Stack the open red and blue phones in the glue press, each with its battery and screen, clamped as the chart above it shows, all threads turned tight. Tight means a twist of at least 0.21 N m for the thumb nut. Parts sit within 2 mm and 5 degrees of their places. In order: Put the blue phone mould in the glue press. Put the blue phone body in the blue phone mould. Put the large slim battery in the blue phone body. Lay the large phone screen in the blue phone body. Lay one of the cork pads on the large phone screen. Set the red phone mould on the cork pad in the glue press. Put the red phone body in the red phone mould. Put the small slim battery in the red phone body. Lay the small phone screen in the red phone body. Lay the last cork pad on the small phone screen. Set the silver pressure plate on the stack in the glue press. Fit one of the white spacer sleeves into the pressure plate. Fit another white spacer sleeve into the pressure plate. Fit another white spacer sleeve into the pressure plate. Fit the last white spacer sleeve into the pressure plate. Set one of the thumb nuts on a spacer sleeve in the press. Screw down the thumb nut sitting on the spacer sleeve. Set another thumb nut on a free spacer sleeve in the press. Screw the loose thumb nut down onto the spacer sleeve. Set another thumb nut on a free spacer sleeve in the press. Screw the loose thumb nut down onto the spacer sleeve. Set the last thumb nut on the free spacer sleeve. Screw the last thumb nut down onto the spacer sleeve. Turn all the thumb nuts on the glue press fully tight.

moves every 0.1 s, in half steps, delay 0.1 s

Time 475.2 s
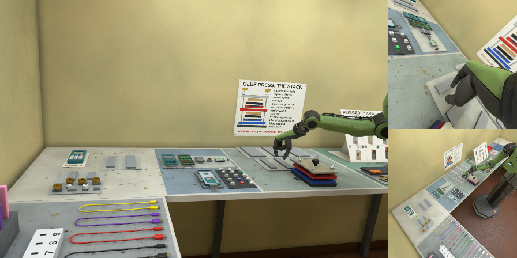C513 R604603578498600501428498569012t515528624i515565625m507543574r490541566e695552546

B546501535
B551502539
B557502545
R497500497 B562503548
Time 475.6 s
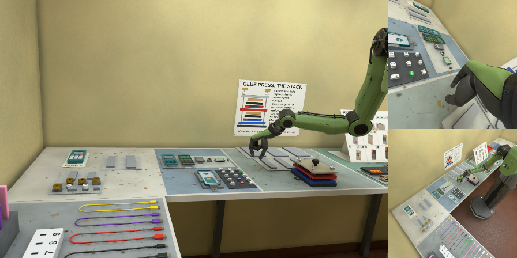C513 R571603571498600501420498560012t515528624i515565625m507543574r490541566e665552549

B566503551
B568503554
B571504555
B572504557
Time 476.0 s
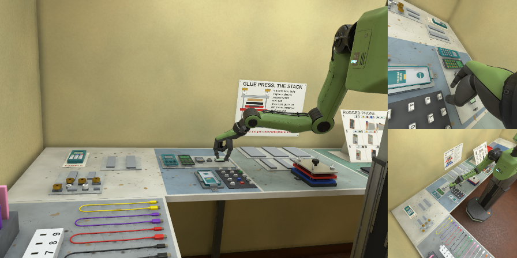C513 R527603554498600500412498547012t515528624i515565625m507543574r490541566e624552548

B573504556
B572504555
B571504555
B568504552
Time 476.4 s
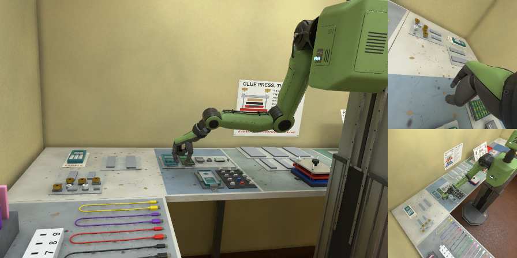C513 R485603529498600500405498531012t515528624i515565625m507543574r490541566e582552539

B565503549
B561503546
B556503543
B550502539
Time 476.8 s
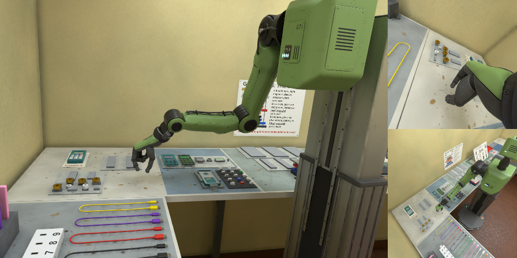C513 R452603502498600500402498517012t515528624i515565625m507543574r490541566e547552526

B544502533
B537502528
B529501523
R503500503 B522501515
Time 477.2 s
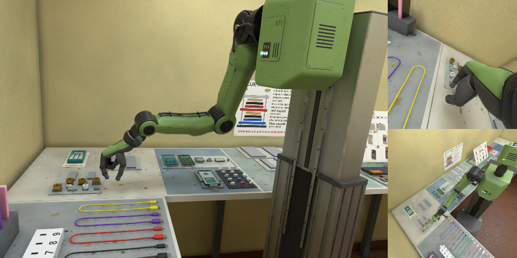C513 R434603484498600500400498509012t515528624i515565625m507543574r490541566e526552516

R504498505 B514501510
B506501505
hold
hold
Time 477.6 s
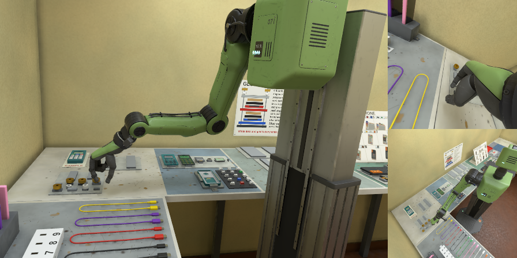C513 R431603481498600500400498507012t515528624i515565625m507543574r490541566e522552514

hold
hold
hold
hold
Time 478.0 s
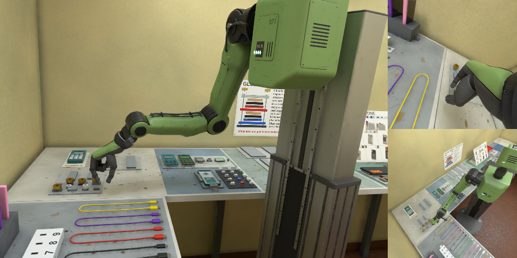C513 R431603480498600500400498507012t515528624i515565625m507543574r490541566e522552514

hold
R477498508500506500500 B500500500
R454500514500510500500
R436500520500514500500
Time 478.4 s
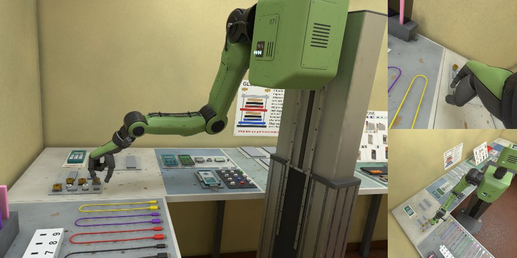C513 R426603482498600500401498511012t515528624i515565625m507543574r490541566e518552513

R433500521500514500500
R439498521500512500500
R453502517500508500500
R471512513
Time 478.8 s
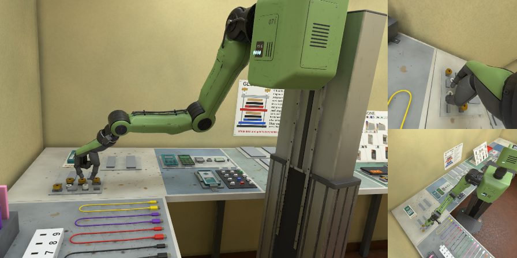C513 R414603485498600500402498519012t515528624i515565625m507543574r490541566e508549509

R484518507
R493514503
hold
hold
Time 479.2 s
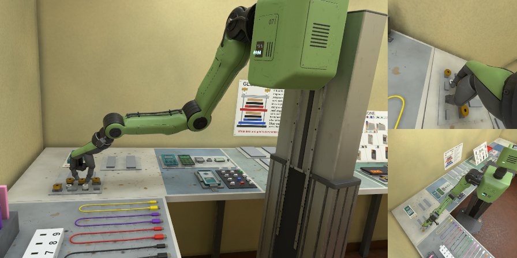C513 R412606486498600500402498519012t515528624i515565625m507543574r490541566e506549508

hold
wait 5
R503508507
R505516515500502500500
R506524517
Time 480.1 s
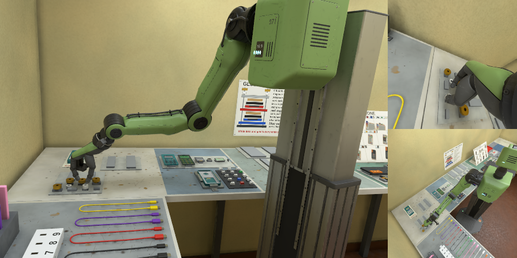C513 R412608488498600500402498520012t515528624i515565625m507543574r490541566e506549509

R504524514
R504524509500498500500
R502522504
R500514500500498500500
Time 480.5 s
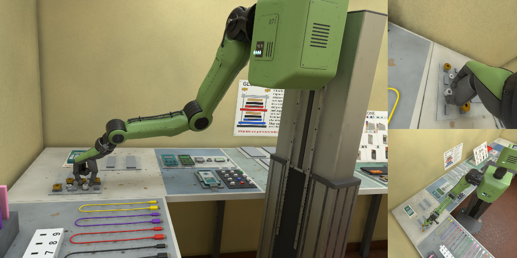C513 R413613490498600500402498519012t515528624i515565625m507543574r490541566e507549509

hold
hold
Rt500504500i501497500
Rt500505500i501496500
Ri500496500
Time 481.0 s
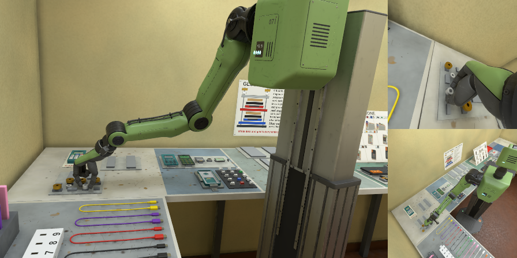C513 R413614490498600500402498519009t515530624i516564625m507543574r490541566e507549509

Rt500505500i500496500
Ri500496500
Rt500503499i500497499
Rt500506498i501493498m500500497r500500498
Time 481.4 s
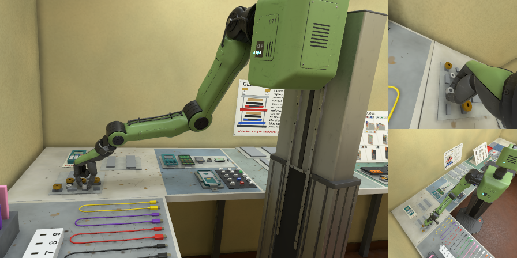C513 R413613490498600500402498519005t515533625i515562626m507543574r490541566e507549509

Rr500500497
Rt500508498i501492498m500500497
Ri501493498m500500497r500500497
Rm500500497r500500497
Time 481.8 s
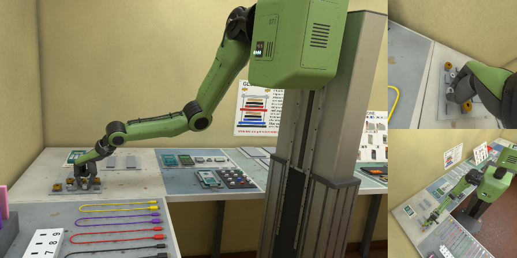C513 R413614490498600500402498519004t515533624i515560625m507543571r490541563e507549509

Rt501508498m500500497
Rm500500497r500501497
hold
Rm500500497r500501498
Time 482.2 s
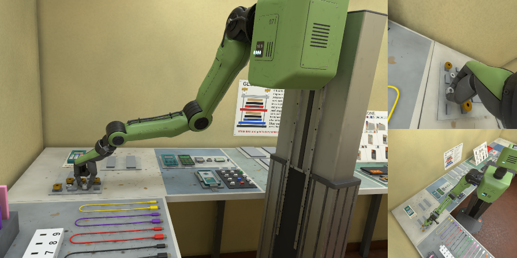C513 R413614490498600500402498519004t515533624i515560625m507543567r490541559e507549509

R500496500
R500474500500504500500
R504450498500508500500m499501499r500501499
R517442494
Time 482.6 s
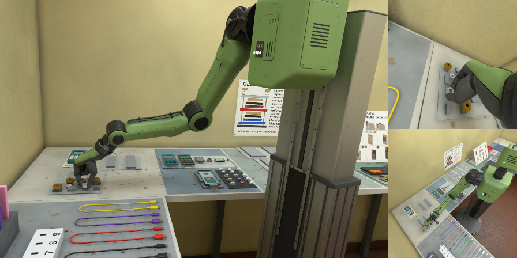C513 R413610490498600500402498521004t515533624i515561625m507543565r490542558e507549510

R536450493
R564466487500496500500
R585478480500490500500
R599484476500484500500
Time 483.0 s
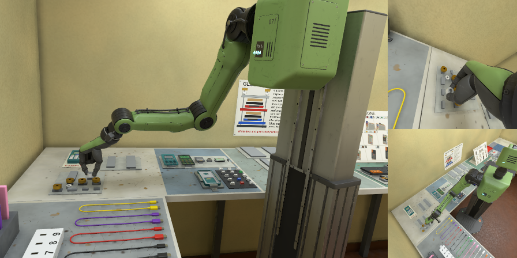C513 R423601488498600500402498520005t515533624i515561625m506544564r490543557e517550517

R605484475500480500500
R607486474499478498500
R606486472499476498500
R606486472499474498500
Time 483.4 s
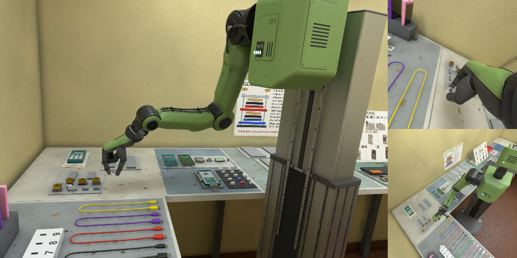C513 R444597483498600500400498506005t515533624i515561625m506544564r490543557e534549525

R606486472500472500500
R606486472500472500500
R604486473500472500500
R596486475500474500500
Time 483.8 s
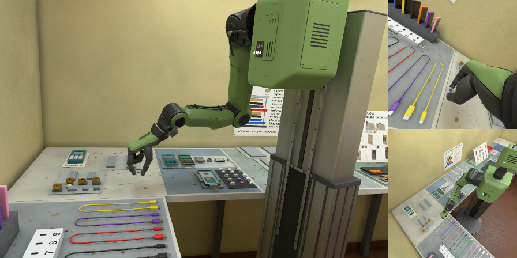C513 R466593478498600499401497485005t515533624i515561625m506544564r490543557e552546529

R582488479500478500500
R569492482499482498500
R553494487500486500500
R530496493
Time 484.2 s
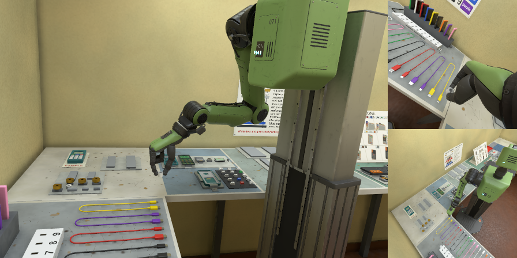C513 R482591474498600499405497470005t515533624i515561625m506544564r490543557e565542529

R511500495
hold
hold
hold
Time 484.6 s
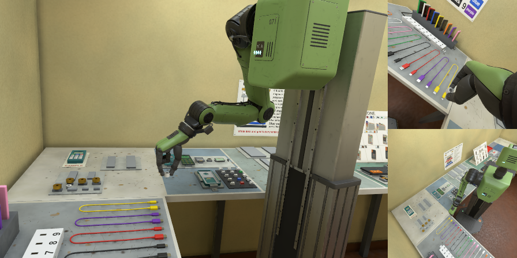C513 R485590474498600499405497468005t515533624i515561625m506544564r490543557e567542529

hold
B498500499
B493500496
B485500492
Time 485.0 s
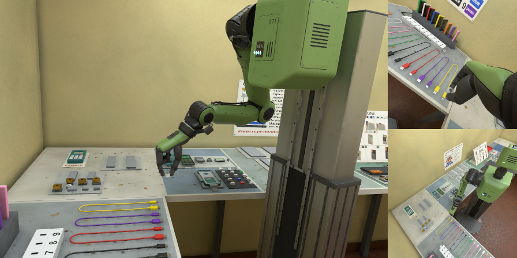C513 R486591474498600499405498469005t515533624i515561625m506544564r490543557e568542529

R503498503500500500500 B476500489
B468500486
B461501482
B454501477
